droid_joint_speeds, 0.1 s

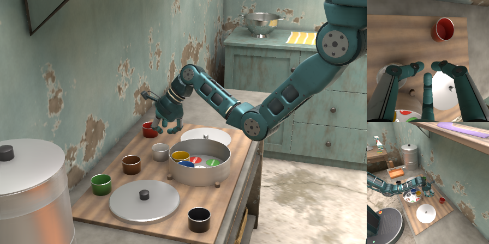R joints 5 31 85 26 -85 96, 651 -43 94, 40 -28 -87, -32 -93 15, 17, tips 0 -18 152, 15 8 152, -14 8 152. Torso joints 620. Base. Camera -213 1035 758, 53 -73 -42, -81 -59 -1

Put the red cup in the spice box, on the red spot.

[0.06, 0.34, -0.84, -0.02, 0.31, -1.02, 0.88, 0.000, 0.000, 0.000, 0.000, 0.000, 0.000, 0.000, 0.000, 0.000, 0.000, 0.000, 0.000, 0.00]
